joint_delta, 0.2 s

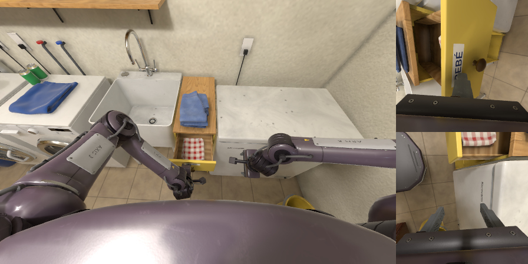R joints 85 64 -122 132 -51 -43 57, 351 -219 931, 34 -1 -94, 94 -3 34, 77. L joints 69 6 -145 98 -22 -74 74, 384 57 798, 73 -3 -68, -68 4 -74, 0. Torso joints 845. Base. Head 0 56. Camera 123 -1 1543, 56 0 -83, 0 -100 0

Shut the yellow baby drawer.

R500500500499500501500500 L520495499468511543491501 B500500500
